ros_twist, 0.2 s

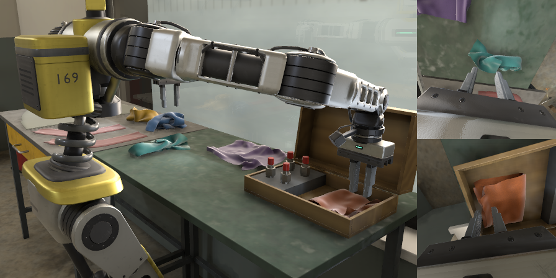R 456 -445 835, 0 1 -100, 1 100 1, 24. L 419 294 931, 0 0 -100, -100 7 0, 40. Base. Camera -343 -896 1207, 59 76 -28, 78 -62 -1

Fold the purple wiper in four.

right_twist: {linear: {x: -0.009, y: 0.047, z: 0.089}, angular: {x: -0.02, y: -0.02, z: 0.38}}
right_gripper: {position: 0.029}
left_twist: {linear: {x: 0.000, y: 0.000, z: 0.000}, angular: {x: 0.00, y: 0.00, z: 0.00}}
left_gripper: {position: 0.040}
cmd_vel: {linear: {x: 0.000, y: 0.000}, angular: {z: 0.00}}
